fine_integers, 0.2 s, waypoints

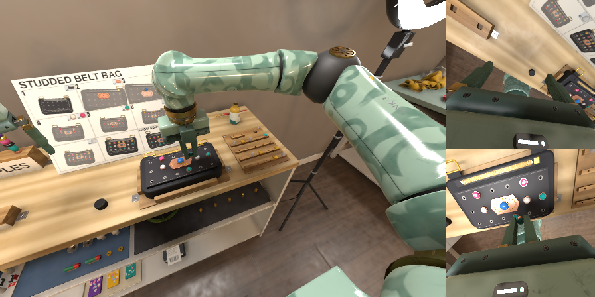R 510 -60 958, 0 0 -100, -1 -100 0, 14. L 563 309 1020, 0 0 -100, 35 -94 0, 110. Base. Camera 183 -30 1282, 67 -27 -70, -37 -93 0
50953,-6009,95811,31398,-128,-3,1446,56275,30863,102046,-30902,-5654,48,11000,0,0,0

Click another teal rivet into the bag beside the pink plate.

50189,-2120,95354,31461,-96,43,746,56258,30864,102052,-30909,-5655,49,11000,2,6,1
